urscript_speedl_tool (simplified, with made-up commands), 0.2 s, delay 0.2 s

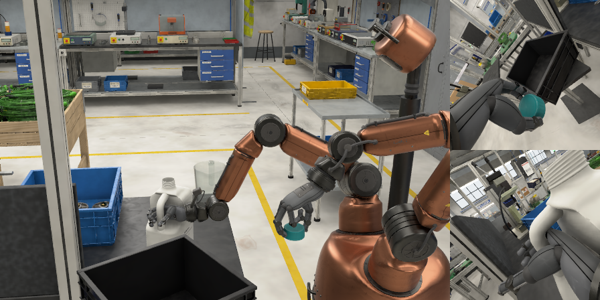R -230 719 1410, -68 10 -73, -73 4 68, 36, tips 13 -11 103, 19 44 98, 4 32 93, -10 41 96. L 154 540 1013, 1 100 0, 96 -1 29, 40, tips 14 -12 104, 20 -65 105, 5 -65 105, -8 -36 47. Camera 897, 0 33 94, 100 0 0

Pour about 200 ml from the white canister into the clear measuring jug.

right: speedl(in_tool([0.002, 0.016, -0.006, -0.27, -0.03, 0.02]), a=5)
right: rq_move(159)
right: set_thumb([0.000, 0.000, 0.000])
right: set_index([0.002, -0.015, -0.009])
right: set_middle([0.002, 0.003, -0.012])
right: set_ring([-0.001, -0.008, -0.006])
left: speedl(in_tool([0.000, 0.000, 0.000, 0.00, 0.00, 0.00]), a=5)
left: rq_move(177)
left: set_thumb([0.000, 0.000, 0.000])
left: set_index([0.000, 0.000, 0.000])
left: set_middle([0.000, 0.000, 0.000])
left: set_ring([0.000, 0.000, 0.000])
